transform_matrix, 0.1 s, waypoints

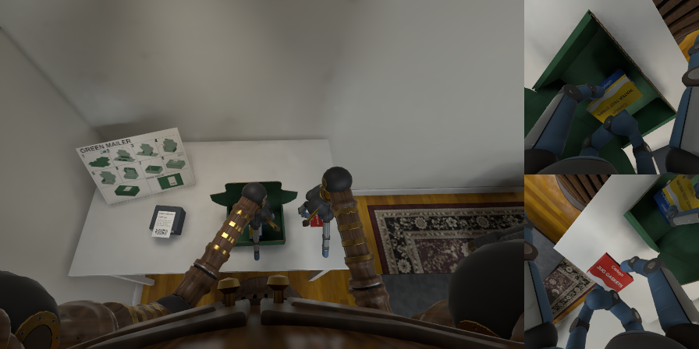R 418 -235 215, 0 0 -100, 100 -1 0, 107, tips 0 -152 151, 36 0 181, 0 -25 113, -35 0 180. L 443 4 91, -1 1 -100, -100 1 1, 106, tips 0 151 152, 33 1 181, 0 25 113, -32 -1 180. Base. Camera 99 -6 1139, 48 -3 -88, -6 -100 0
right matrix: 0.010 1.000 0.000 0.418 1.000 -0.010 0.004 -0.235 0.004 0.000 -1.000 0.215; gripper: 0.107; thumb: 0.000 -0.152 0.151; index: 0.036 0.000 0.181; middle: 0.000 -0.025 0.113; ring: -0.035 0.000 0.180
left matrix: -0.007 -1.000 -0.006 0.443 -1.000 0.007 0.010 0.004 -0.010 0.006 -1.000 0.091; gripper: 0.106; thumb: 0.000 0.151 0.152; index: 0.033 0.001 0.181; middle: 0.000 0.025 0.113; ring: -0.032 -0.001 0.180
base: 0.000 0.000 0.000

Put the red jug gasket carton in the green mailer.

right matrix: 0.010 1.000 0.001 0.418 1.000 -0.010 0.003 -0.234 0.003 0.001 -1.000 0.215; index: 0.028 0.000 0.178; ring: -0.027 0.000 0.178
left matrix: -0.012 -1.000 -0.003 0.442 -1.000 0.012 -0.002 0.005 0.002 0.003 -1.000 0.054; gripper: 0.107; thumb: 0.000 0.152 0.152; index: 0.026 0.001 0.178; middle: 0.000 0.025 0.114; ring: -0.025 0.000 0.178
base: 0.000 0.000 -0.001
